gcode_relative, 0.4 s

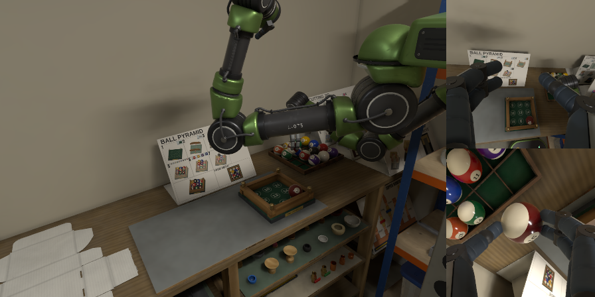R 648 -33 145, -3 2 -100, -84 54 4, 46, tips 0 -31 144, 12 32 147, -12 33 147. L 467 325 670, 83 -16 -53, -12 -99 11, 47, tips 0 33 145, 12 -32 147, -12 -32 146. Base. Camera -300 839 741, 80 -41 -43, -49 -87 -8

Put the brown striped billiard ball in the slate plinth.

T1 G91 G1 X-56.9 Y78.2 Z-0.2 A2.3 B3.6 C2.7 S31.9
T2 G91 G1 X-0.2 Y0.4 Z0.0 A0.0 B0.0 C0.0 S47.6
